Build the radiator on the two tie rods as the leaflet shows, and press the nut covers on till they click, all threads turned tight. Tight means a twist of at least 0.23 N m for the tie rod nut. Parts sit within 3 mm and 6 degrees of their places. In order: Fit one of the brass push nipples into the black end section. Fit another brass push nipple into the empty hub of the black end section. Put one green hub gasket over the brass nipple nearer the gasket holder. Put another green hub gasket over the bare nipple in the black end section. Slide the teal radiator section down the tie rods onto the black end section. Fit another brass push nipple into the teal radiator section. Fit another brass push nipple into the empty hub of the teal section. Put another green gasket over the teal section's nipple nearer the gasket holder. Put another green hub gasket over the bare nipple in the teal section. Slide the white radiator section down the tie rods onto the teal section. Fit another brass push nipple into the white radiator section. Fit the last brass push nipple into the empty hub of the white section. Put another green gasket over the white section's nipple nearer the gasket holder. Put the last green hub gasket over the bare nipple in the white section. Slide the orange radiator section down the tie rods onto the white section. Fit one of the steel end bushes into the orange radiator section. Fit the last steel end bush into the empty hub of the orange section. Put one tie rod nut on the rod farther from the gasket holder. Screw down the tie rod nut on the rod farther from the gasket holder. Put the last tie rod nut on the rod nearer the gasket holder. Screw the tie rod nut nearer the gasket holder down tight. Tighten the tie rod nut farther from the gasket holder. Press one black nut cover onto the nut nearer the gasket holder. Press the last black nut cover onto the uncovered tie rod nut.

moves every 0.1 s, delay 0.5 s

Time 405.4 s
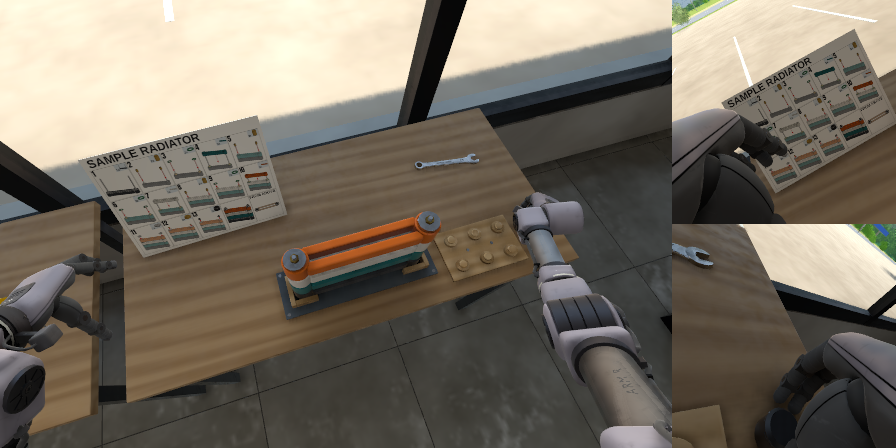C564 R634713358500600501547500588043t515517625i523575625m505575625r489540566l473538559e593631268 L401634280519598506530500405096t515512623i526395624m505394625r484394622l460398603e400635187 E483564

Rt499500500i500495500m500500499
Rt500506499i500498500m500497499
Rt501515496i500496498m500494497r500500497l500500498
Rt502522494i499493497m500490497
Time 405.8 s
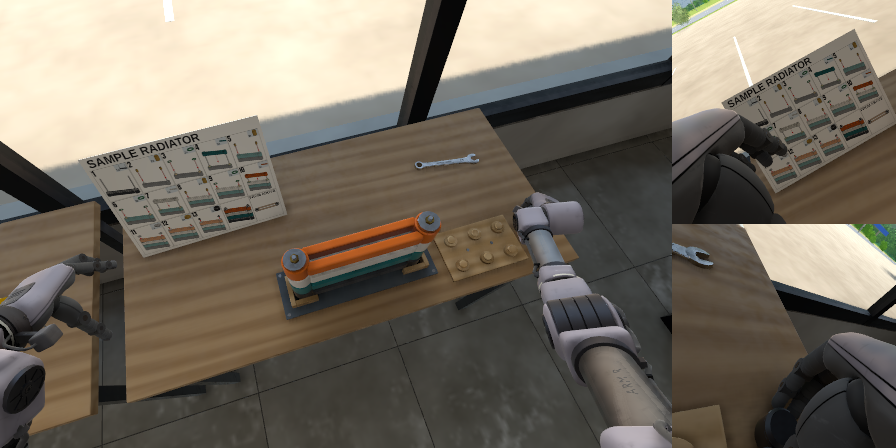C564 R634713358500600500547500588031t515523625i522569625m505569625r489540566l473538559e593631268 L401634280519598506530500405096t515512623i526395624m505394625r484394622l460398603e400635187 E483564

R500499500t502516496i499493498m500492497r500500497l500500497
R500492500r500500497
R500484500m500491497r500500497l500500498
R497472498500499500500t501516496r500500497l500500498
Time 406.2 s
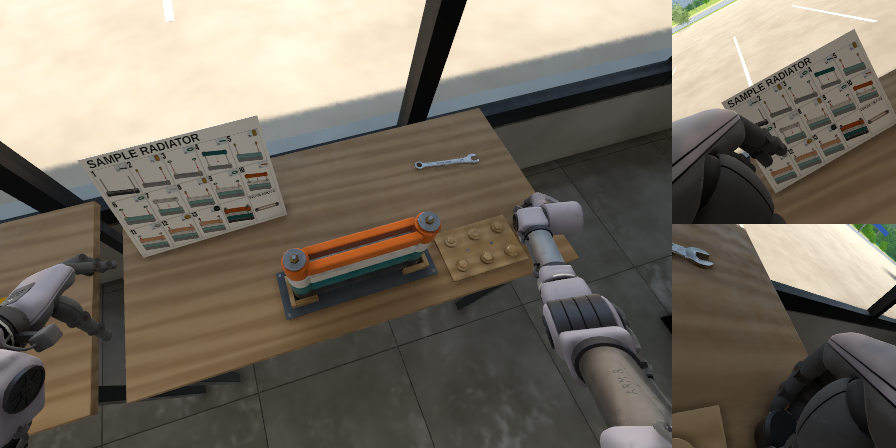C564 R634713358500600500547500588029t515523625i522566626m505567625r489540566l473538559e593631268 L401634280519598506530500405096t515512623i526395624m505394625r484394622l460398603e400635187 E483564

R490463496500498500500i499492498r500501497l500500498
R477460490500495500500t501518495l500501498
R465464485499493500500t502520494i499491497m500490496r500501497l500501498
R459469481499492501500t502521494i499490497m500489496l500501498
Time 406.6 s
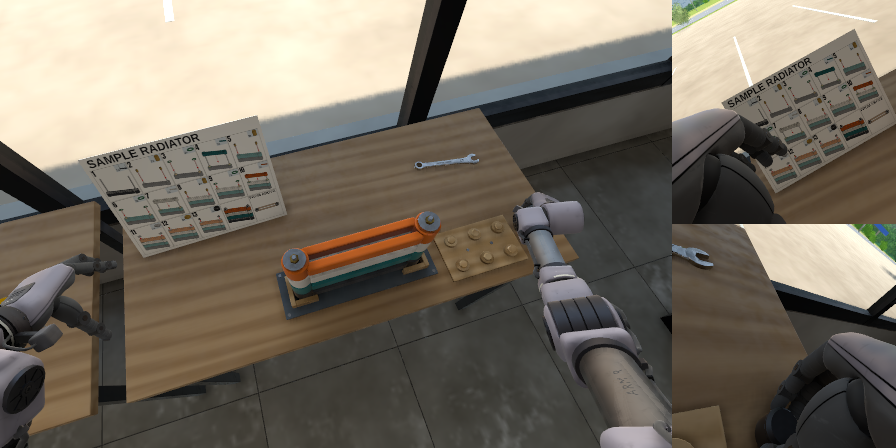C564 R634712358500600501547500588026t515525624i522566625m505567625r489540562l473538556e594632267 L401634280519598506530500405096t515512623i526395624m505394625r484394622l460398603e400635187 E483564

R457470481500492501500r500501498
R456469481500491501500r500501499l500501499
R456471481499491501500
R456471481499492501500
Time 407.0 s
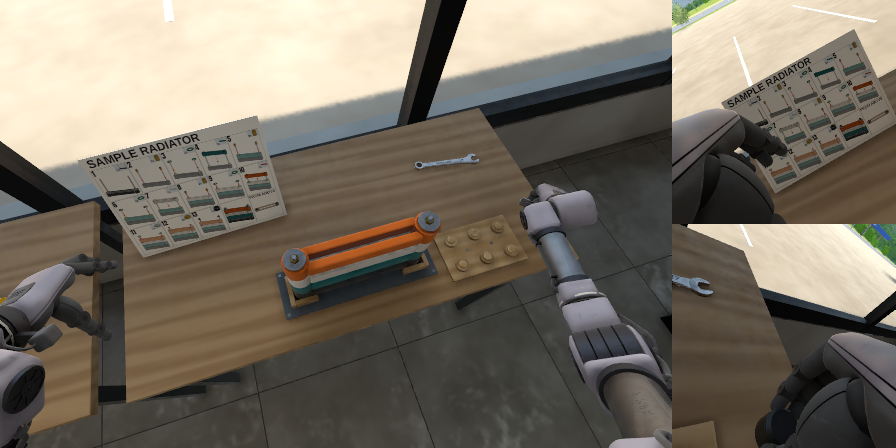C564 R627696355501600501543499590026t515526624i522566625m505567625r488541558l473538553e605633251 L401634280519598506530500405096t515512623i526395624m505394625r484394622l460398603e400635187 E483564

R457471482499492501500
R456470481500491501500
R456470482500491501500
R457471481499492500500
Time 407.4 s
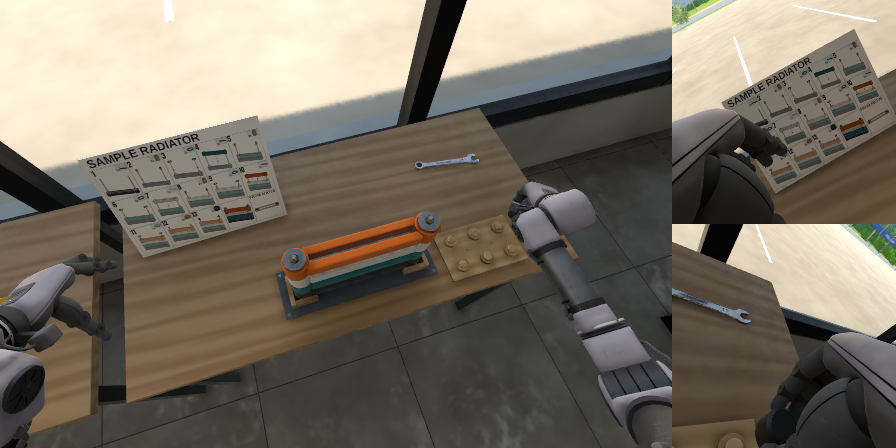C564 R610684347501600501532499595026t515526624i522566625m505567625r488542556l472539551e611633241 L401634280519598506530500405096t515512623i526395624m505394625r484394622l460398603e400635187 E483564

R456469482499492500500
R456470482499491501500
R456470482500491501500
R457470483500492500500
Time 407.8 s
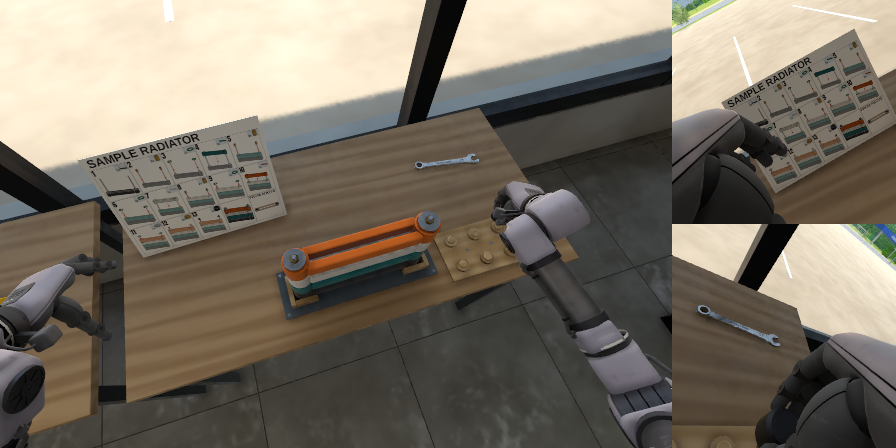C564 R594673340500600501522499598026t515526624i522566625m505567625r488543556l472540551e612634237 L401634280519598506530500405096t515512623i526395624m505394625r484394622l460398603e400635187 E483564

R456470482499492500500
R461474484499492500500
R470480488499494500500
R482488493
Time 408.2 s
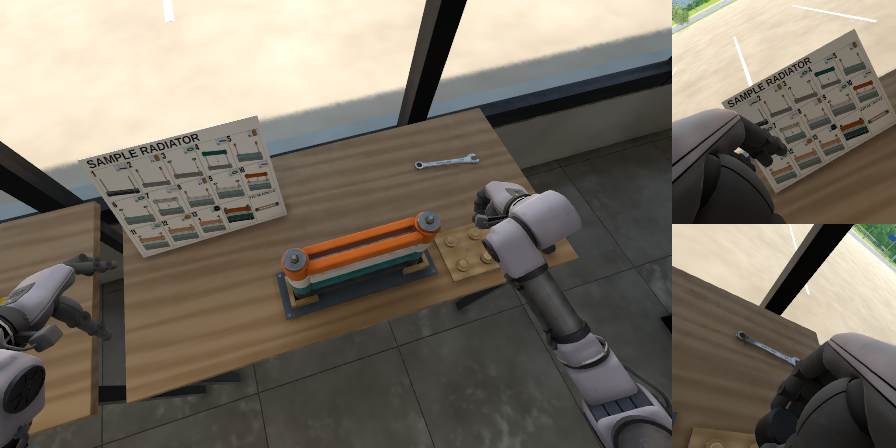C564 R574659331500600500509499600026t515526624i522566625m505567625r488543556l472540551e599642236 L401634280519598506530500405096t515512623i526395624m505394625r484394622l460398603e400635187 E483564

hold
R499500500500499500500
hold
hold
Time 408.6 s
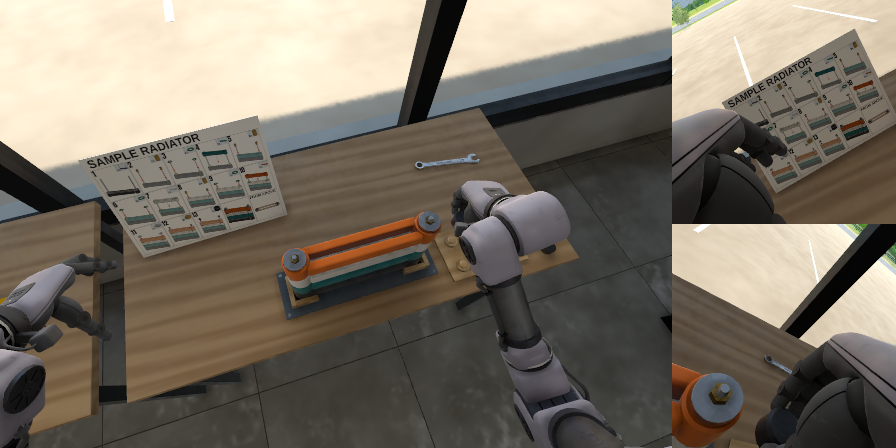C564 R559649325500600501499499600026t515526624i522566625m505567625r488543556l472540551e580649238 L401634280519598506530500405096t515512623i526395624m505394625r484394622l460398603e400635187 E483564

R488501507t503525492i499488496m500487495l500501500
R478503513t504538484i498481493m500481491
R477507513t505540482i498480493m500480491
R485511509501500500500t505540482i498480493m500479491
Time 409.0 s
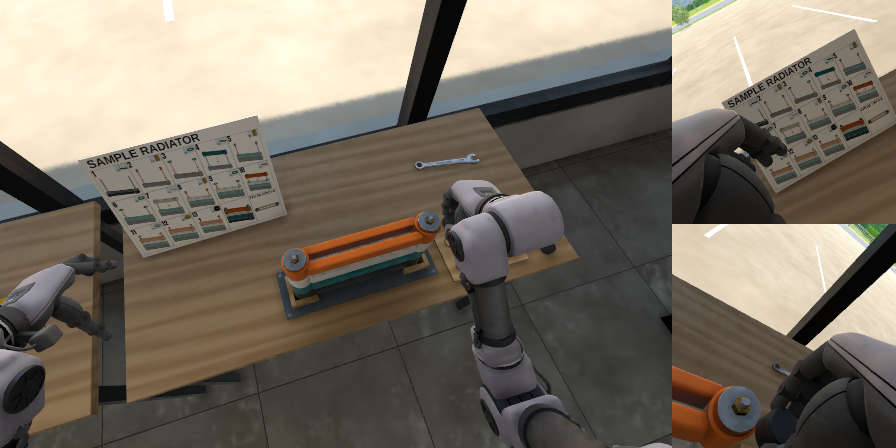C564 R555646323500600500496500600026t515526624i522566625m505567625r488543556l472540551e570651240 L401634280519598506530500405096t515512623i526395624m505394625r484394622l460398603e400635187 E483564

R494515504
R498515501
R500514501
R500513501
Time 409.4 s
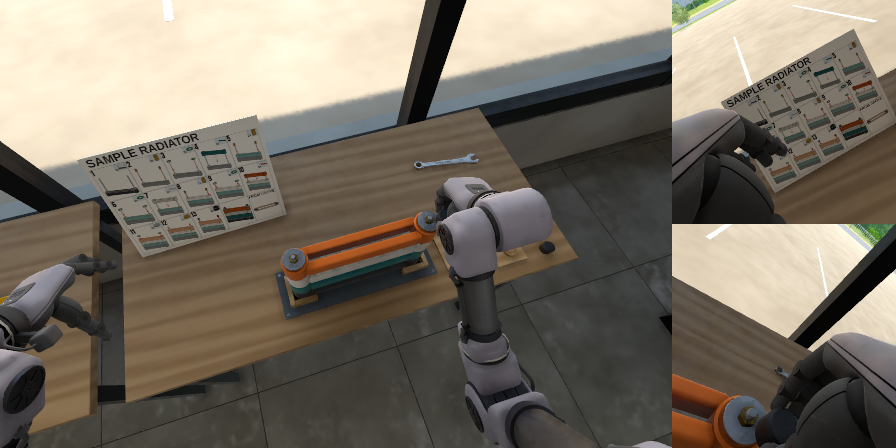C564 R550646326500600500496500600025t515526624i522565625m505567625r488543556l472540551e561651241 L401634280519598506530500405096t515512623i526395624m505394625r484394622l460398603e400635187 E483564

R500514501
R500517501
R500517500
R500513499
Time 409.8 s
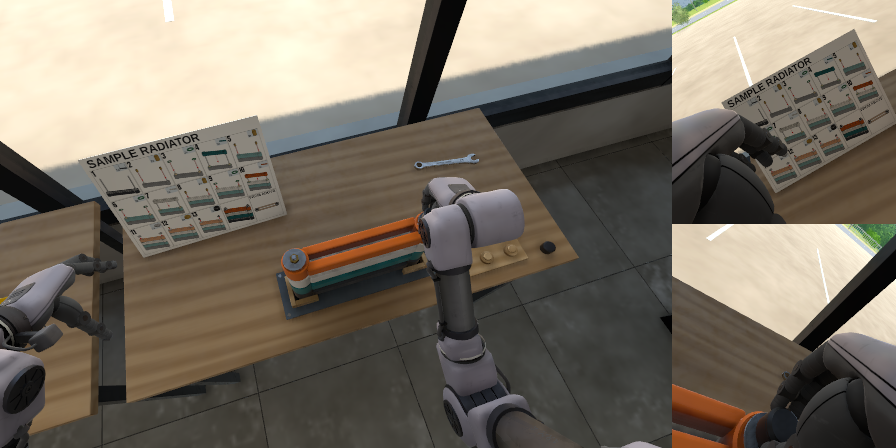C564 R546652328500600501496499600025t515527624i522566625m505567625r488543556l472540551e555651239 L401634280519598506530500405096t515512623i526395624m505394625r484394622l460398603e400635187 E483564

R500510498
R500505498
R500501498
R500498498
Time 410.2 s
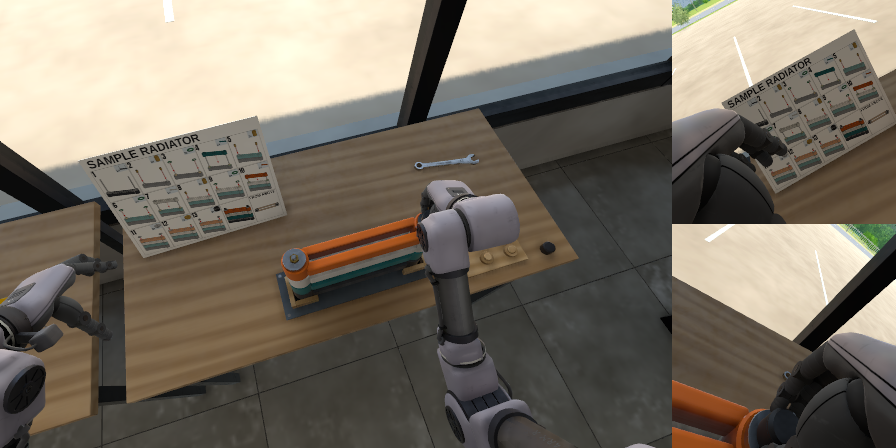C564 R546654329500600502496498600025t515524624i522563624m505564623r488543556l472540551e556652237 L401634280519598506530500405096t515512623i526395624m505394625r484394622l460398603e400635187 E483564

R500497498
R500498499
hold
hold
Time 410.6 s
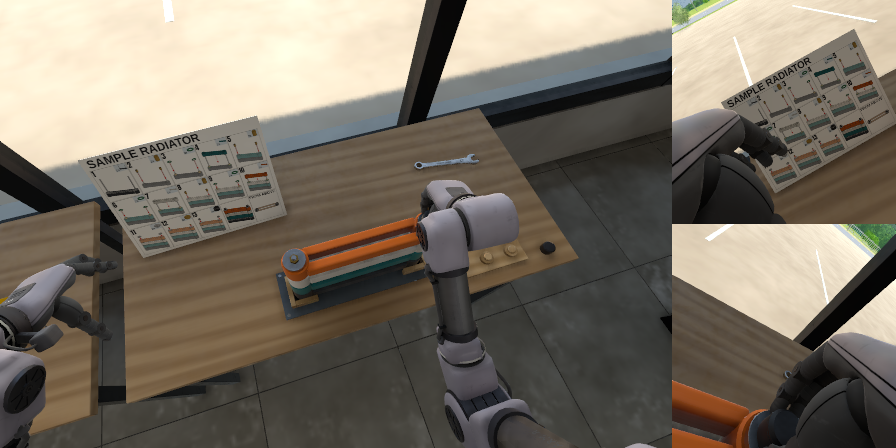C564 R546654329500600502496498600025t515523624i522562624m505564623r488543556l472540551e555652238 L401634280519598506530500405096t515512623i526395624m505394625r484394622l460398603e400635187 E483564

Rt502523493i499490497m500490496
Rt500499500i500499500m500499500
Ri500501500m500501500
hold
Rt500500499i500500499
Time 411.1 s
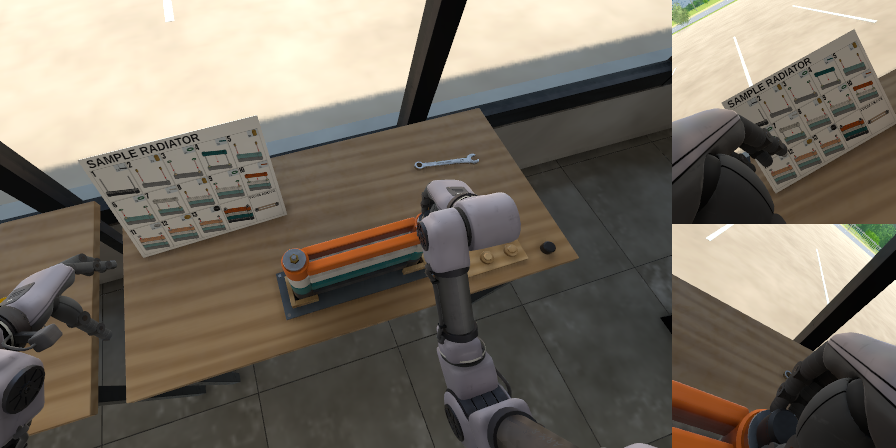C564 R546653328500600502496498600025t515524624i522563625m505565624r488543556l472540551e555652238 L401634280519598506530500405096t515512623i526395624m505394625r484394622l460398603e400635187 E483564

Ri500501500m500500499
Rt500496500i500504500m500504500
Rt500494500i501509500m500509500r500498505l500498504
Rt500496500i501507500r500499505l501497505
Rt500499500m500503500r500500506l501498506
R501493500t500502500r500499505
R501481500r500499504l500500503
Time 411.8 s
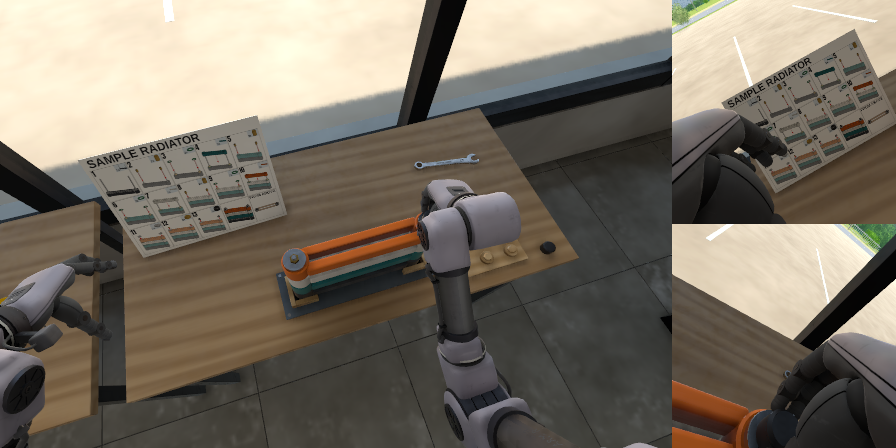C564 R546653328500600501496499600030t515522624i522566625m505567625r488543556l472540551e555651238 L401634280519598506530500405096t515512623i526395624m505394625r484394622l460398603e400635187 E483564

R510480501500501500500t500498500i500504500m500503500r500499503
R526494501500502500500
R540511500499503500500
R547522500500504500500
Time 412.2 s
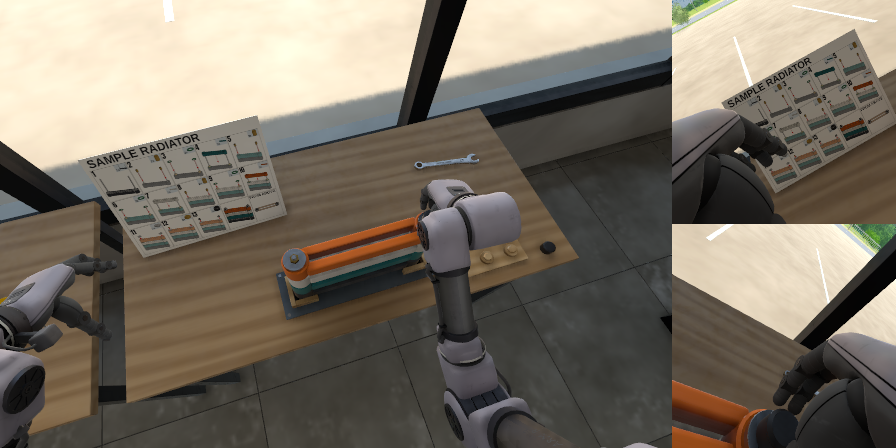C564 R546653328500600501496499600043t515517624i523574625m505576625r488541561l473538556e555651238 L401634280519598506530500405096t515512623i526395624m505394625r484394622l460398603e400635187 E483564

R547528501500504500500
R546530500500504500500
R547530500500504500500
R547529500500504501500
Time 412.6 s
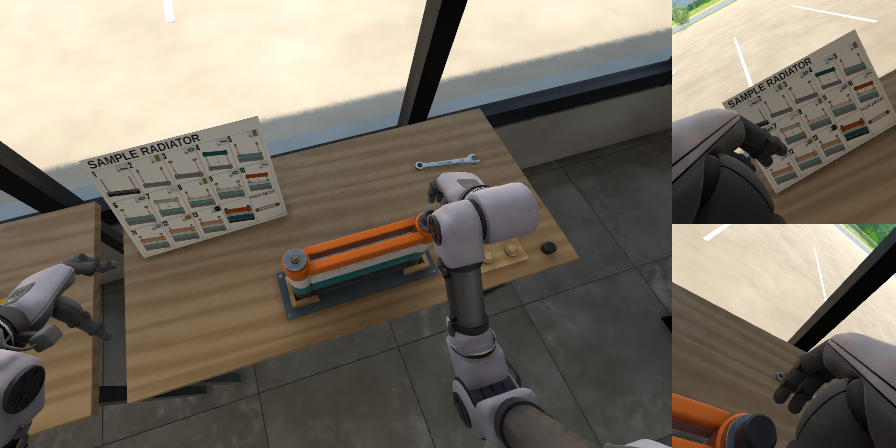C564 R551647328500600501497499600045t515517624i523577625m505577625r489540566l473538559e563651242 L401634280519598506530500405096t515512623i526395624m505394625r484394622l460398603e400635187 E483564

R547529501500503501500
R548529501500503500500
R547529501501504500500
R547530501501504500500
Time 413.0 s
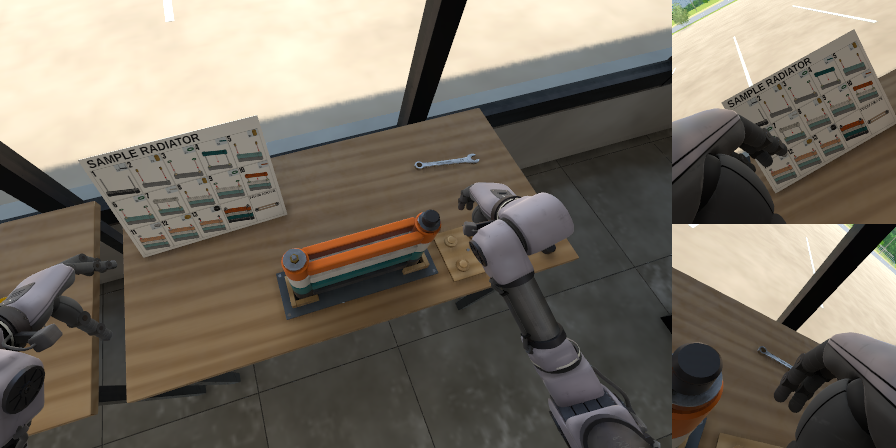C564 R570658329501600500503500600047t515516624i523578625m505578625r489540566l473538559e599642235 L401634280519598506530500405096t515512623i526395624m505394625r484394622l460398603e400635187 E483564

R547530500500504500500
R547529501500504500500
R546528501500504500500
R547529501500504500500
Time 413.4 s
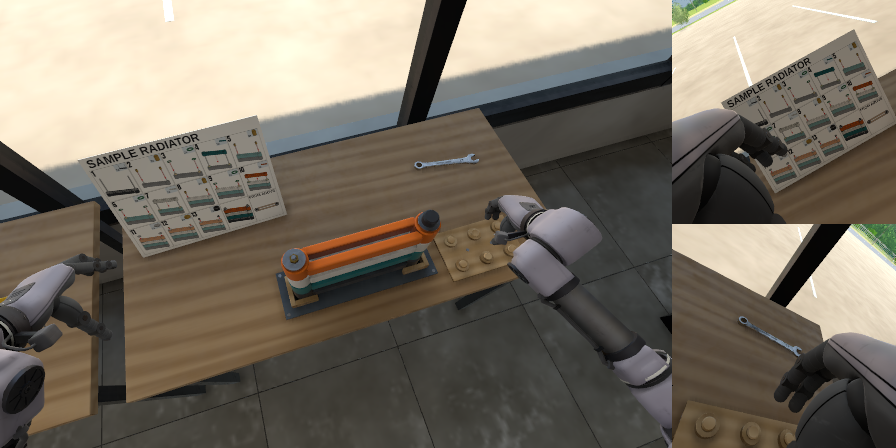C564 R592671329500600500508500600047t515516624i523578625m505578625r489540566l473538559e627620229 L401634280519598506530500405096t515512623i526395624m505394625r484394622l460398603e400635187 E483564

R547530500500504499500
R546529500500504499500
R542527501500504499500
R536523501501503500500
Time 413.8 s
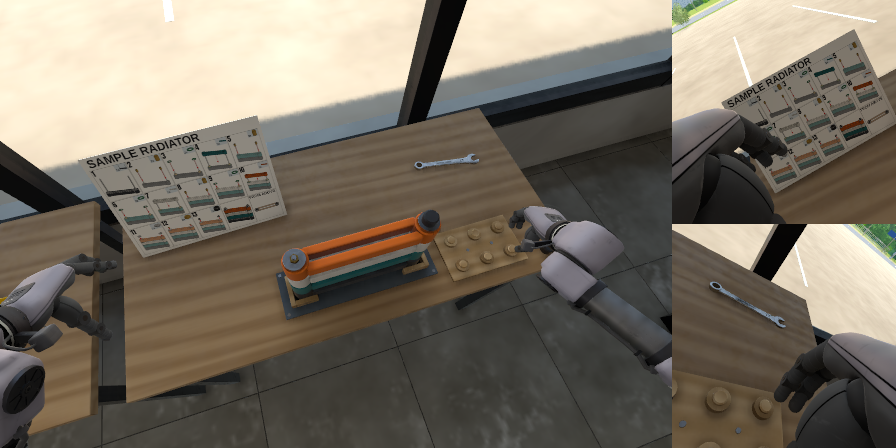C564 R609682329500600500513500599047t515516624i523578625m505578625r489540566l473538559e631614229 L401634280519598506530500405096t515512623i526395624m505394625r484394622l460398603e400635187 E483564

R524516501
R512507500500501499500
hold
hold
